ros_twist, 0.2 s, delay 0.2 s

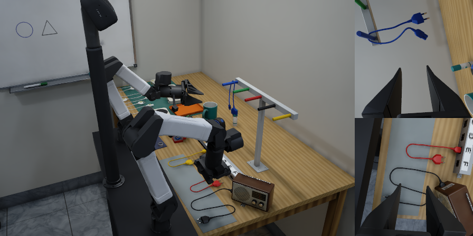R 272 -173 956, 8 36 -93, 98 14 13, 42. L 429 239 1038, 96 -26 -11, -7 16 -98, 42. Camera -144 -1137 1729, 28 84 -47, 94 -33 -3

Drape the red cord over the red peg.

right_twist: {linear: {x: 0.080, y: 0.136, z: -0.075}, angular: {x: -0.61, y: -0.48, z: 1.24}}
right_gripper: {position: 0.042}
left_twist: {linear: {x: -0.088, y: 0.182, z: -0.019}, angular: {x: 1.28, y: 0.38, z: -0.45}}
left_gripper: {position: 0.042}
